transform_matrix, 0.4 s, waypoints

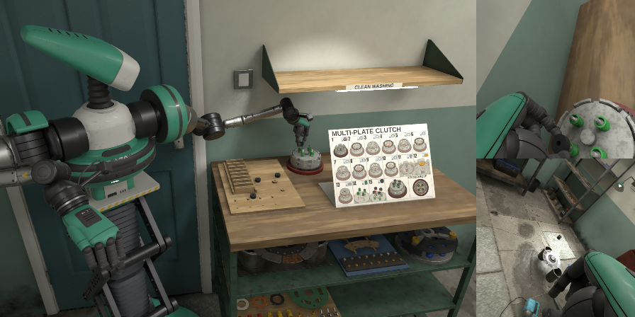R 485 -202 278, 13 2 -99, 97 21 13, 5, tips 15 32 125, 16 61 126, 7 43 74, -10 40 66, -21 39 59. L 106 855 115, -1 0 -100, 9 -100 0, 9, tips 15 -30 124, 16 -63 125, 7 -45 63, -10 -43 56, -22 -42 51. Base. Camera 1076 -389 801, -67 59 -44, 66 75 0
right matrix: -0.212 0.968 0.133 0.485 0.977 0.211 0.019 -0.202 -0.009 0.134 -0.991 0.278; gripper: 0.005; thumb: 0.015 0.032 0.125; index: 0.016 0.061 0.126; middle: 0.007 0.043 0.074; ring: -0.010 0.040 0.066; little: -0.021 0.039 0.059
left matrix: 0.996 0.086 -0.012 0.106 0.086 -0.996 0.001 0.855 -0.012 -0.002 -1.000 0.115; gripper: 0.009; thumb: 0.015 -0.030 0.124; index: 0.016 -0.063 0.125; middle: 0.007 -0.045 0.063; ring: -0.010 -0.043 0.056; little: -0.022 -0.042 0.051
base: 0.000 0.000 0.000

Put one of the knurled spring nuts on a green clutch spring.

right matrix: -0.212 0.968 0.133 0.485 0.977 0.211 0.020 -0.202 -0.009 0.134 -0.991 0.278; gripper: 0.006; thumb: 0.015 0.033 0.125; middle: 0.006 0.043 0.074
left matrix: 0.996 0.086 -0.004 0.106 0.086 -0.996 -0.001 0.856 -0.004 0.000 -1.000 0.105; gripper: 0.000; thumb: 0.017 -0.044 0.120; index: 0.018 -0.049 0.121; middle: 0.006 -0.045 0.063
